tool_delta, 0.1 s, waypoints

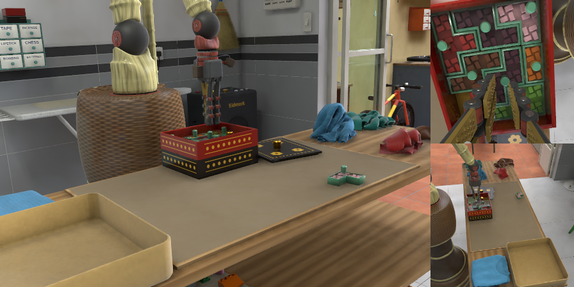R -27 246 1333, 0 100 0, -54 0 84, 19. Base. Camera 398, -1 24 97, 100 4 0

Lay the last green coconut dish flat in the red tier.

R486467490500500500508 B500499500
